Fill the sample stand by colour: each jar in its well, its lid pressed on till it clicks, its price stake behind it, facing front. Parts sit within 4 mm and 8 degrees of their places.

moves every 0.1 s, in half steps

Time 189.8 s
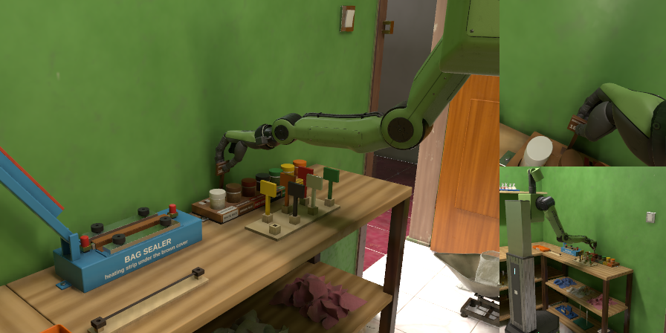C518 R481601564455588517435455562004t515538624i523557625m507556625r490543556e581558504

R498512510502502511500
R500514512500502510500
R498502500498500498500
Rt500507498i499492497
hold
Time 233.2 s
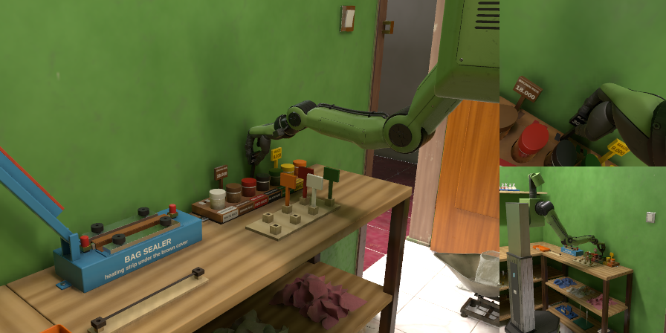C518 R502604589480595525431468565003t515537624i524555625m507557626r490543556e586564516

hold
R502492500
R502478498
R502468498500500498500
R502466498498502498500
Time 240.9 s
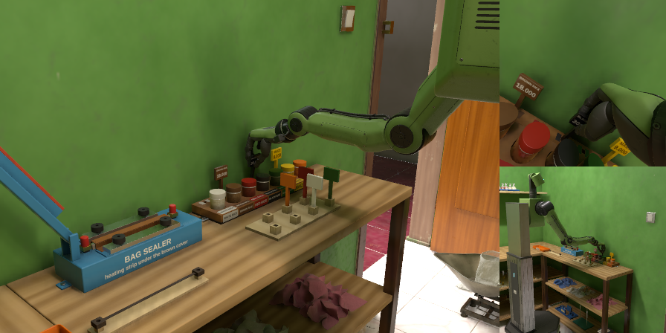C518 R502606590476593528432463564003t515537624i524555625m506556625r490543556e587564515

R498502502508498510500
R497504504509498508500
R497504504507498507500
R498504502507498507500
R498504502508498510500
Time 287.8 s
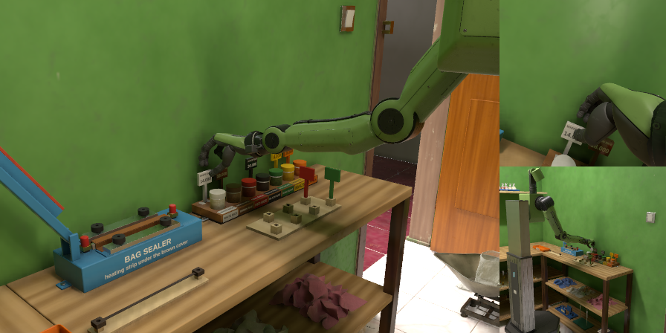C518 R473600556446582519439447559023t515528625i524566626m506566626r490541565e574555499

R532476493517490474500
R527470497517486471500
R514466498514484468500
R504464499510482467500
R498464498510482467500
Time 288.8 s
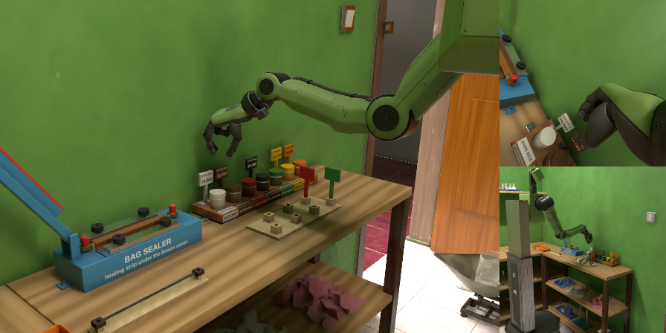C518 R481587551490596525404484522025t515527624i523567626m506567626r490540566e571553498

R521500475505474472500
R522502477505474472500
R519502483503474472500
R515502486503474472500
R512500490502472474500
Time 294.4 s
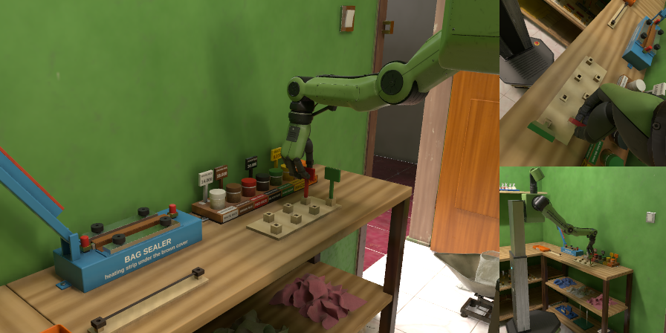C518 R537606567533586538443550435009t515534624i523558626m506559625r490540564e581538517

Rt500505499r500500497
R502492502r500500497
R502478502r500500497
R501468504500502500500
R499468504502504500500r500501498
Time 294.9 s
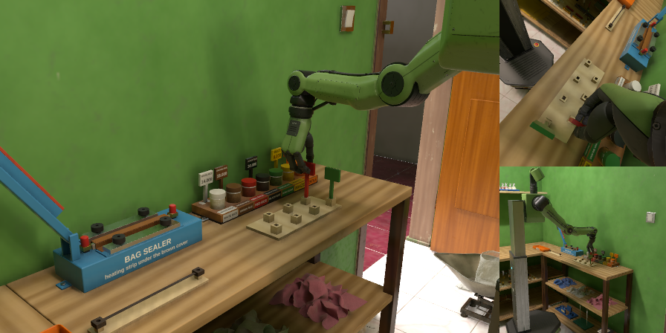C518 R537601567533587537442550435009t515533624i523557625m507558625r490541560e581539516

R499474508502506502500
R500484510504510503500t500505498i500497499
R500492510504510503500
R499498506502506500500
hold
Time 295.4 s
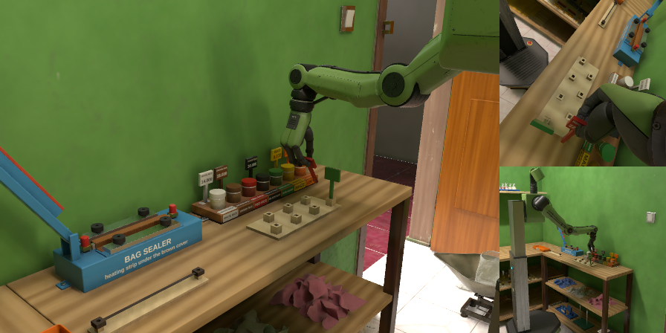C518 R537598569534586537438551440005t515536624i524555625m507556625r490541558e581540516

Rt501504499
hold
B500500505
B500500519
B500500538
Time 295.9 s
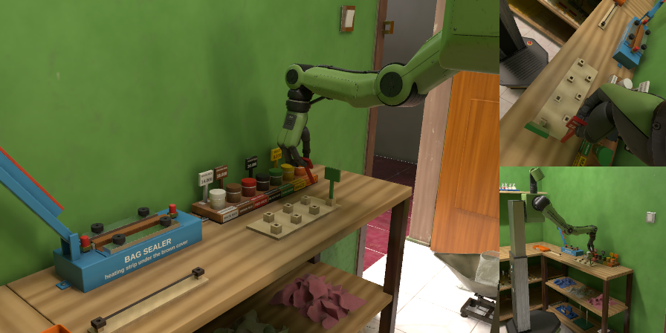C518 R534598568534586538439551439005t515536624i524555625m507556625r490541558e580539516

R496500497 B500500553
B500500559
B500500555
B500500543
B500500525
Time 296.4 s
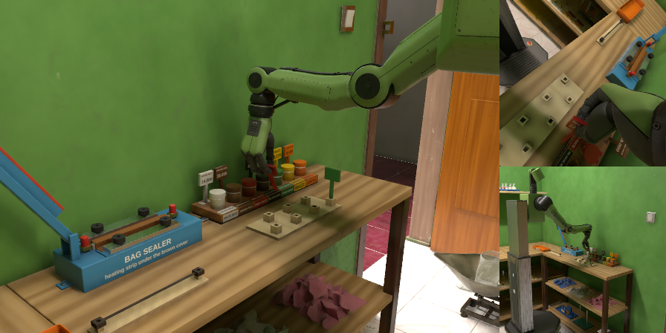C518 R509598551526586544452551428005t515536624i524555625m507556625r490541558e565539510

hold
R504498503
R502498500
R500500498
hold
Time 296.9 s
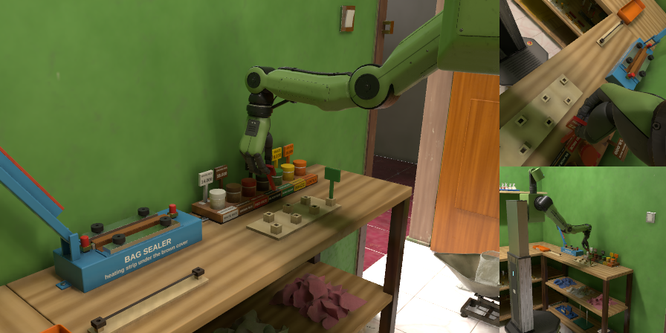C518 R509598551525586544452551428005t515536624i524555625m507556625r490541558e564539509

hold
hold
R498498502502508502500t500506499i499497499m499497499
R493496505503516507500t501509497i499495498m499496498r500501499
R488492508505524509500t501510497r500501498
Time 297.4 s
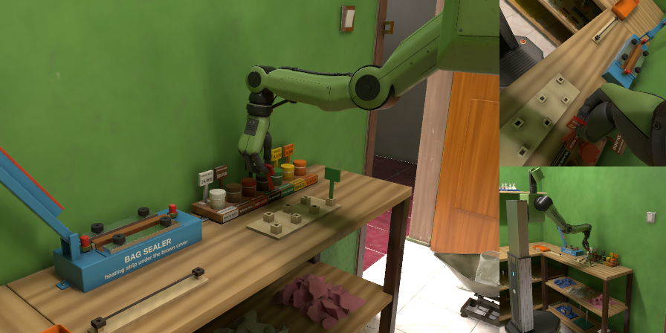C518 R508597551526586543447550431004t515536624i523555625m506556624r490542558e564540509

R484488509506532511500m500496498
R484484511504536513500
R486480512504536513500r500501499
R483478513502536513500
R483480513502536514500
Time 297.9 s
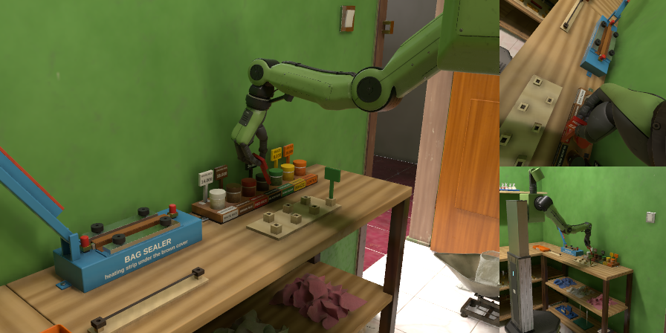C518 R504592554530588537422545456004t515536624i523555625m506556624r490543556e565541509

R483482515503536517500
R485484516503534517500
R485486518503534519500
R485488518504534521500
R487490518504532523500
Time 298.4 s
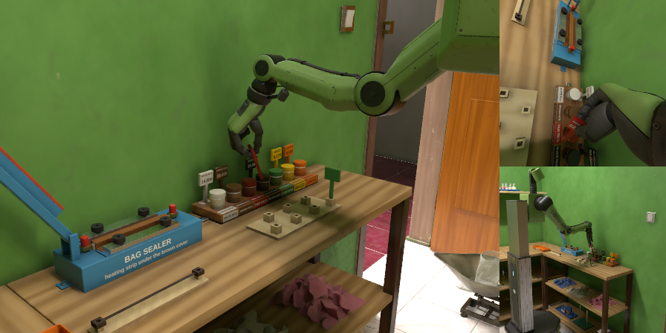C518 R499589558524592531406530485004t515536624i523555625m506556624r490543556e567543508

R489488518502532523500
R491486517500532522500
R493486517500532522500
R495486517498530522500
R497486516498530524500
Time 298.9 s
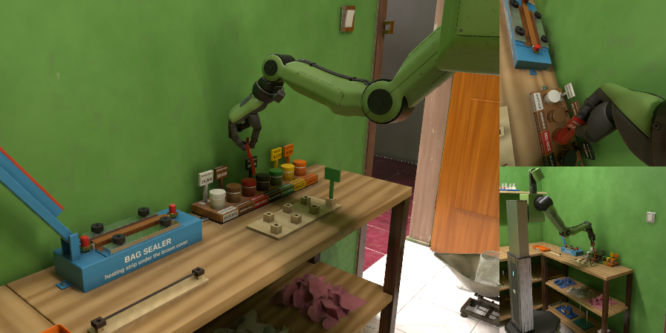C518 R497585563513596525401510513004t515536624i523555625m506556624r490543556e571547507

R499488516500530526500
R499492518501528527500
R501494518503526529500
R501494518505524531500
R501494516505522531500
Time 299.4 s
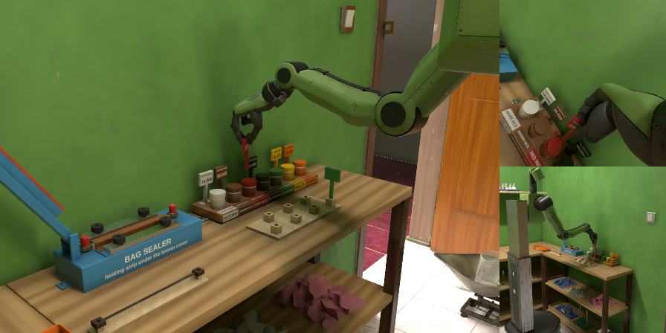C518 R496583568493596526408484537004t515536624i523555625m506556624r490543556e578552504

R501494516505520531500
R501500518502520533500
R500508522498522532500
R497524530490522525500
R492540533481522515500
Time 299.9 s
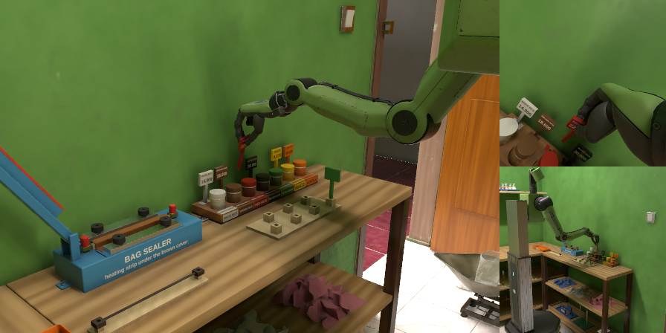C518 R495586574474593526425464555004t515536624i523555625m506556624r490543556e584556503

R491540531481516507500
R494530521484512501500
R496516510
R500504502
R502500498500500500500
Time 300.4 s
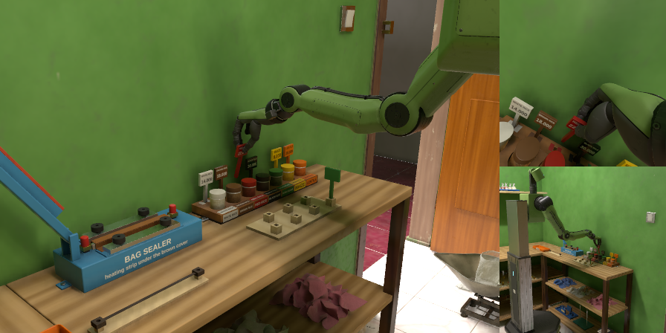C518 R493591577474595518429468563004t515536624i523555625m506556624r490543556e581553508

hold
R500502500
R498510500498500498500
R498518500
R500520500498500498500
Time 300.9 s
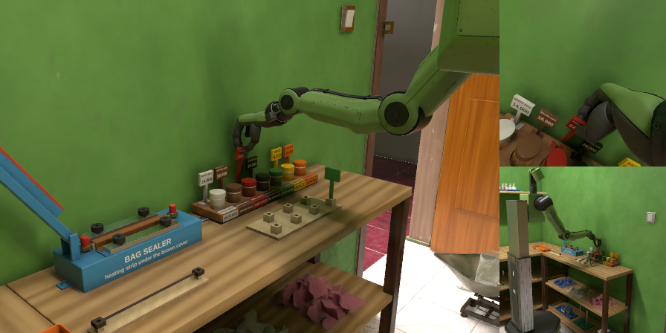C518 R493594577474595518429469564004t515536624i523555625m506556624r490543556e581552508

R500518498
R500510500
hold
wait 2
R500502500
R500506500
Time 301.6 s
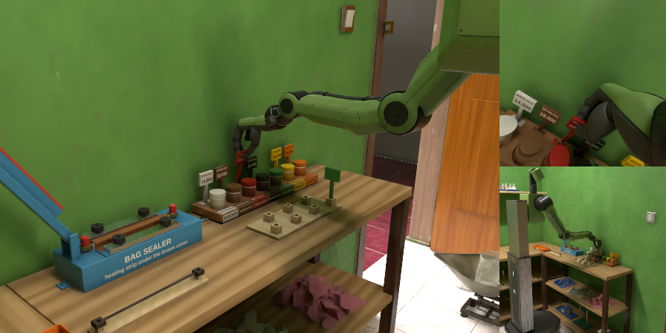C518 R494596577475595517429470564004t515536624i523555625m506556624r490543556e581552508

R500510500
R498512500
R498512500
R500512500t500509497i499494498
R500512500
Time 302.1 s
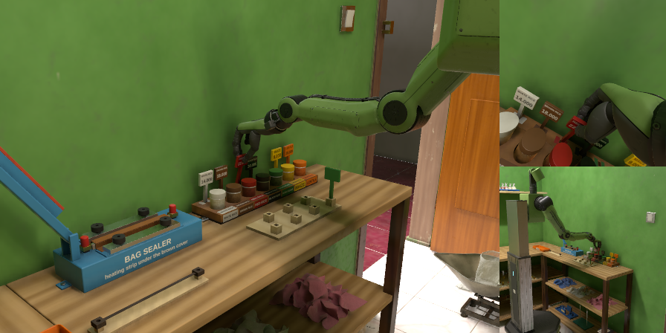C518 R493599577475595517429470564004t515536624i524555625m506556624r490543556e580552509

R500510500
R498508500498500500500
R498508500
R498508500500500500500
R498506502
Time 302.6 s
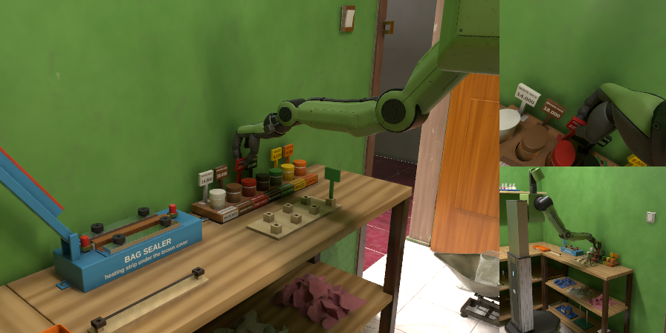C518 R493602577475595517429470564004t515536624i524554625m506556624r490543556e579551509

R497506504
R497504504
R497504504503500505500
R498502502507500507500
R498504500507500509500
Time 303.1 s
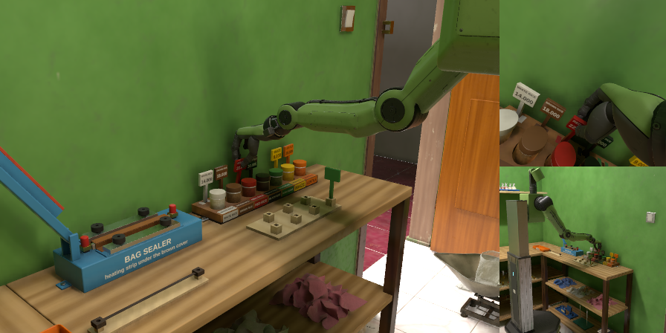C518 R492602578473594519430467563004t515536624i524554625m506555624r490543556e579551510

R498504500508500510500
R498504502508500510500
R498504502507500509500
R498504502507500509500
R495506503508500510500
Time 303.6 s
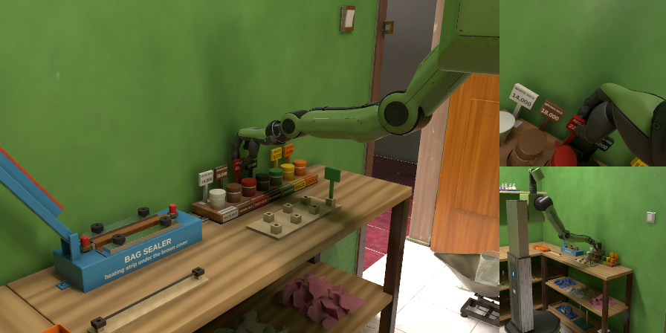C518 R491603578465590525434457561004t515537623i524555625m506556625r490543556e581552508

R495506503509500508500
R495504503507500507500
R496506501507500507500t500507498i498492497
R496506501505500507500
R496504501505500505500
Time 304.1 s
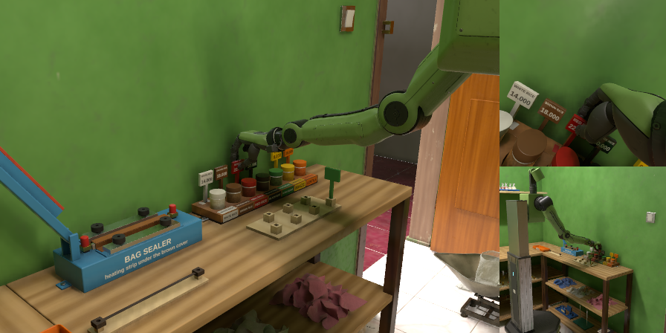C518 R490604579459586531437449558004t515537623i524556625m506557625r490543556e580552509

R496504501505500505500
R498506502505500505500
R498506502503500505500
hold
hold
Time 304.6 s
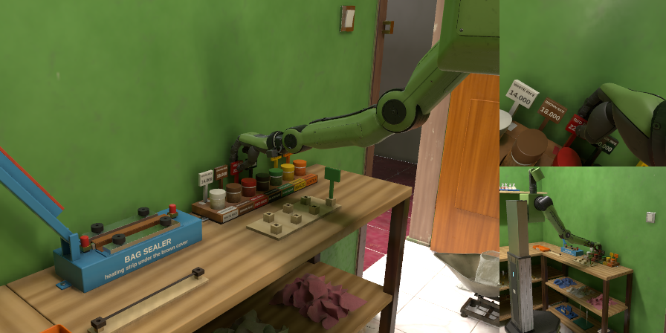C518 R490605580457584533438445557005t515537623i524556625m506557625r490543556e580551509

hold
Rt501505499i499494498m500495498
R500502500t500501500i500498500m500499500
Rt500499500i500501500m500501500
Rt500498500i500502500m500502500
Rt500498500m500502499
hold
R500498498t500499500
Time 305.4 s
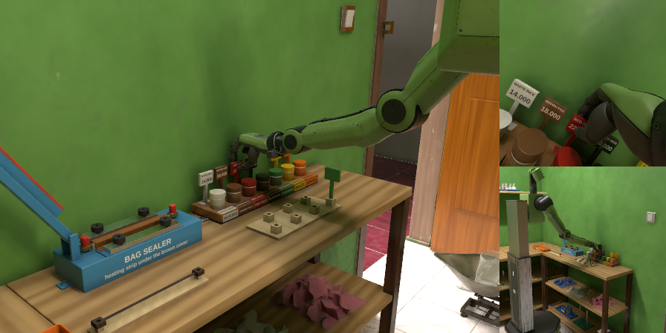C518 R490606580456584534438445557010t514534623i524559626m507561625r490543556e580551509

R500482498
R503466496t500496500i500504499m500504500
R508466489503496492500t500494500i500509499m500507500r500498504
R513476482509492485500t501494501i500508500r500499505
R516484476512488478500r500499505
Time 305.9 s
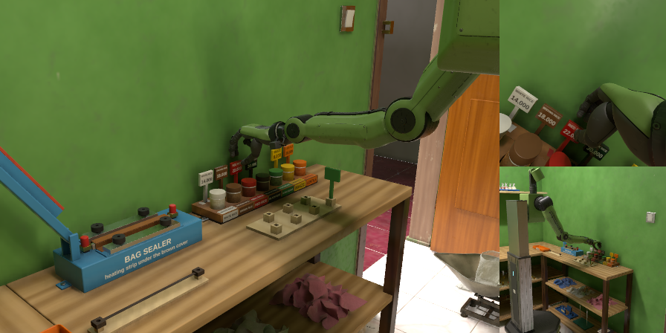C518 R492599577461585535433448552024t515528624i524567625m507567625r490542560e583555505

R521490473513486472500r500499505
R519490473511484469500t500499500r500499505
R517490472511482469500r500499504
R512492476510482467500
R510494477507480469500
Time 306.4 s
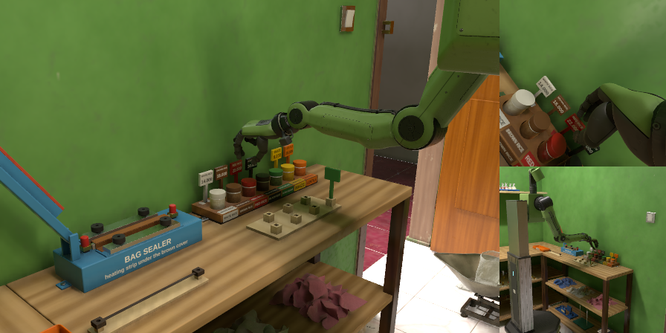C518 R497597571480590540413465535026t515527624i524567626m507567625r490541566e586558500

R507494481505480468500
R509496481505480468500
R511494484505478470500
R511494482505478470500
R513492482505476472500
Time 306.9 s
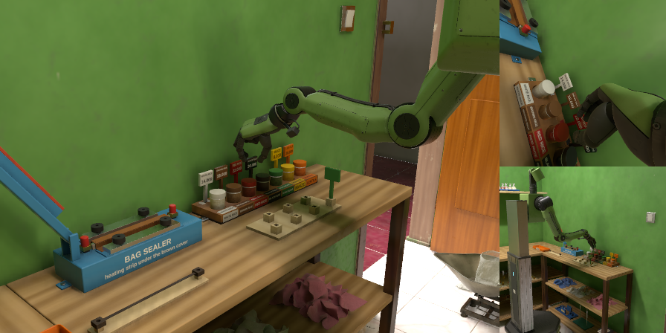C518 R501595566497591542402490515026t515527624i524567626m507567625r490541566e583557499

R515494482505474472500
R515494482505474472500
R518494481504474474500
R518494481504472474500
R520496481502472474500
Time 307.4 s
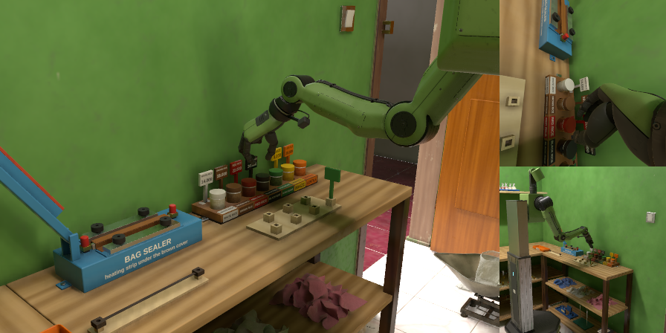C518 R505594561507588547401512493026t515527624i524567626m507567625r490541566e581556498

R517494485502472476500
R517494485502472476500
R517496487500472476500
R518496487498472475500
R520496487498472475500
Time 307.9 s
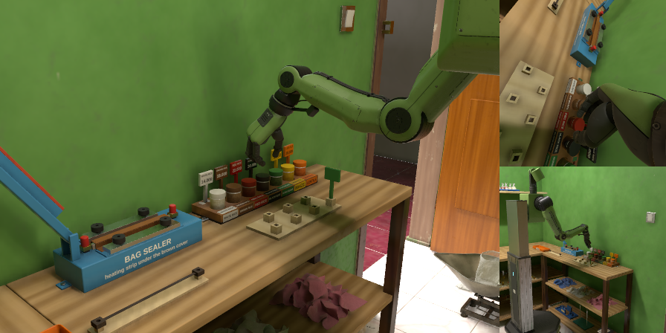C518 R511592557514585551413535466026t515527624i524567626m507567625r490541566e579555499

R520494489498470477500
R520494487498470477500
R523496486498468479500
R525496482497468481500
R526496480497468483500
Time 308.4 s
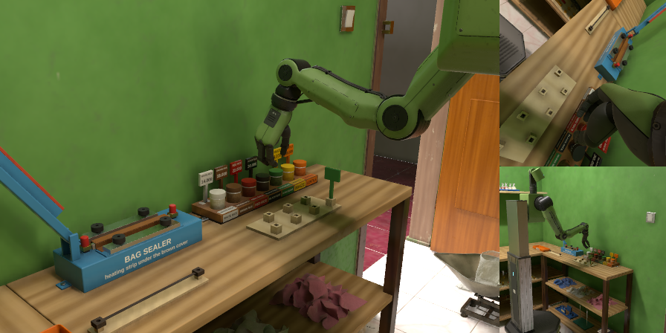C518 R517591553515583553434549443026t515527624i524567626m507567625r490541566e577553500

R524496476496468485500
R525498474496468487500
R520498479496474489500
R513498486497482493500
R505498493499490496500
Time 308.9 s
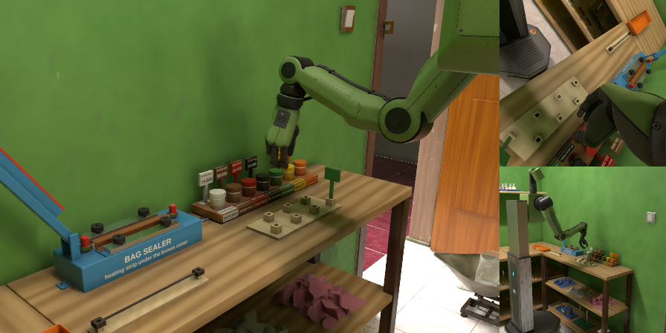C518 R522590548510584554454552428026t515527624i524567626m507567625r490541566e578555498

hold
hold
hold
B500500495
B500500482
R502500500 B500500463
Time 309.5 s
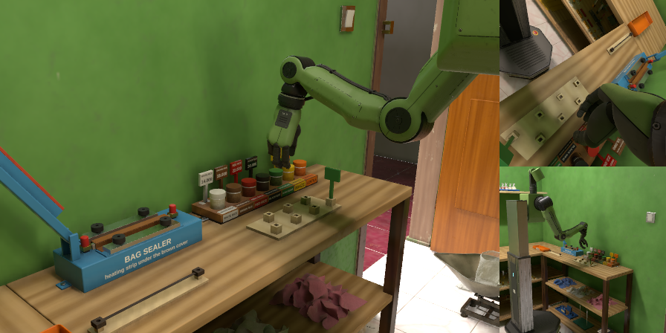C518 R523591549510584554454552428026t515527624i524567626m507567625r490541566e579554499

B500500447
R504500501 B500500438
B500500439
R500500500500502500500 B500500446
B500500461
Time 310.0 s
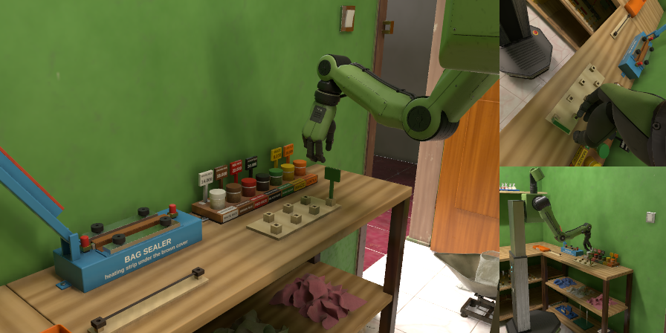C518 R547591563521584551441552439026t515527624i524567626m507567625r490541566e593555502

R498500500500500500500 B500500480
hold
R496500499
hold
hold
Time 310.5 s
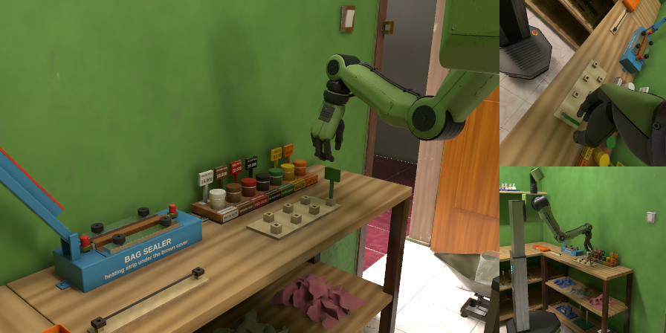C518 R554591565524584549437552442026t515527624i524567626m507567625r490541566e595554503

hold
R502516500
R502534500
R502548500
R502552500502500500500
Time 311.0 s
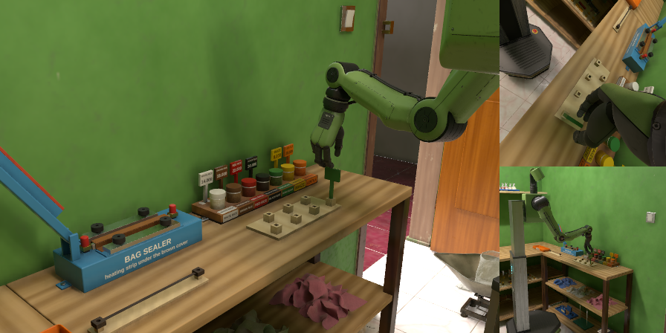C518 R554597565524584549437552442026t515527624i524567626m507567625r490541566e596555502

R502546500
R502536498500500500500t500503500i500495500m500496500
R500524500t500504500i500494500m500495500
R498518500500500500500t500504500i500494500m500495500
R498508500t500504500i500494500m500495500
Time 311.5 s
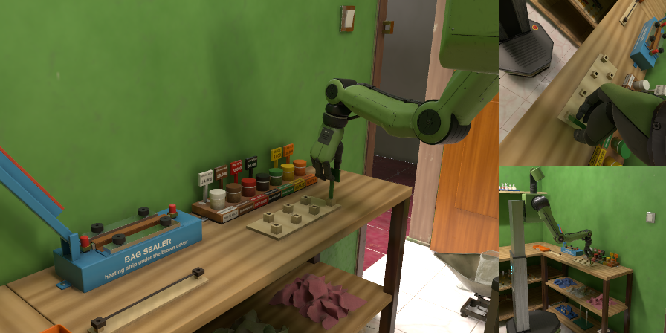C518 R554605566524583550437553443018t515530624i524562626m507564625r490541566e598556501

Rt500503500i500494500m500495500
Rt500503500i500494500m500495500
Rt500499500i499499499m500495500
Rt500503499i499497499m500499499
Rt500507498i499496498m499499498r500500497
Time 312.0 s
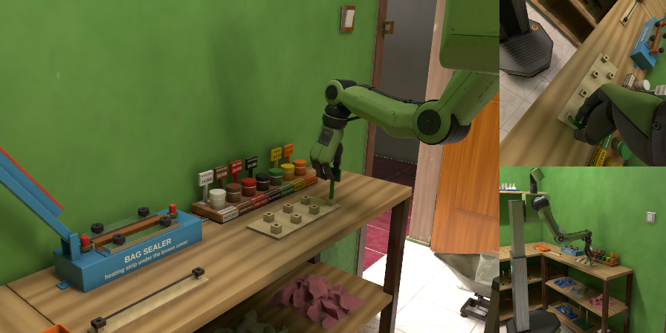C518 R554606565524583550437553443012t515531624i524558626m507558626r490541566e598556501

R502498500
R502486500r500500497
R502474500i499495499m500498500r500500497
R500468502
R501470506498504500500r500501497
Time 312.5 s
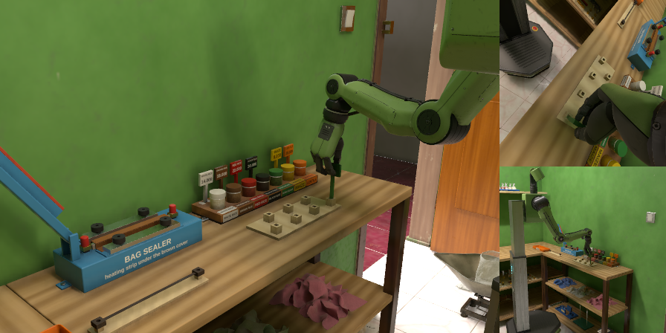C518 R554602565524583550437552443010t515533624i524557626m506558625r490541561e597556501

R504478513500512500500
R505488517504520503500m500498499
R505494515505520505500
R504496511505514505500
R503498505504508503500
